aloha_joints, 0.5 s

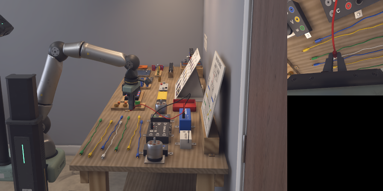R joints 65 14 -31 92 13 79 8, 63 -467 111, 11 4 -99, -96 28 -9, 10. Torso joints 330. Base. Camera -1801 -705 670, 96 9 -26, 9 -100 -2
[1.133, 0.240, -0.534, 1.604, 0.232, 1.384, 0.145, 0.09, 0.330, 0.000, 0.000, 0.000]

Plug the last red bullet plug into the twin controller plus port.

[1.157, 0.062, -0.573, 1.875, 0.190, 0.732, -0.151, 0.00, 0.330, 0.000, 0.000, 0.000]
